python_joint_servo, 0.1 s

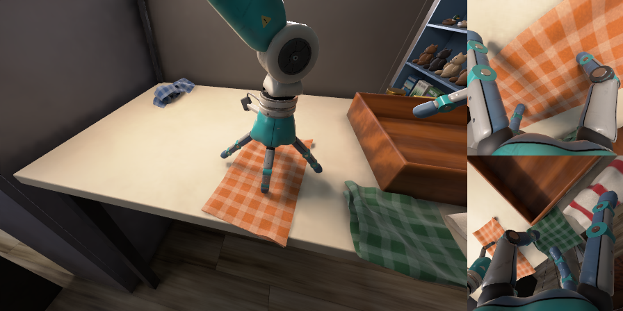R joints 101 68 -108 130 74 -59 -92, 401 -237 171, 28 0 -96, -96 2 -28, 26, tips 0 -20 123, 90 0 114, 0 20 123, -96 0 109. L joints 96 12 -120 73 -67 47 69, 451 20 12, -1 -1 -100, 100 0 -1, 112, tips 0 64 123, 96 0 109, 0 -61 123, -96 0 108. Torso joints 527. Base. Head 14 40. Camera 158 21 280, 74 19 -65, 25 -97 0
right.servo_j([1.764, 1.182, -1.885, 2.278, 1.296, -1.032, -1.608])
right.gripper.move(0.026)
right.move_thumb(0.000, -0.020, 0.123)
right.move_index(0.090, 0.000, 0.114)
right.move_middle(0.000, 0.020, 0.123)
right.move_ring(-0.096, 0.000, 0.109)
left.servo_j([1.674, 0.202, -2.086, 1.267, -1.166, 0.813, 1.203])
left.gripper.move(0.112)
left.move_thumb(0.000, 0.064, 0.123)
left.move_index(0.096, 0.000, 0.109)
left.move_middle(0.000, -0.061, 0.123)
left.move_ring(-0.096, 0.000, 0.108)
torso.move(0.527)
base.move(0.000, 0.000, 0.000)
head.move(0.248, 0.701)

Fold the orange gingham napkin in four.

right.move_index(0.093, 0.000, 0.111)
left.servo_j([1.684, 0.195, -2.096, 1.292, -1.171, 0.795, 1.259])
left.gripper.move(0.111)
left.move_thumb(0.000, 0.062, 0.124)
left.move_middle(0.000, -0.062, 0.123)
left.move_ring(-0.096, 0.000, 0.109)
head.move(0.248, 0.699)
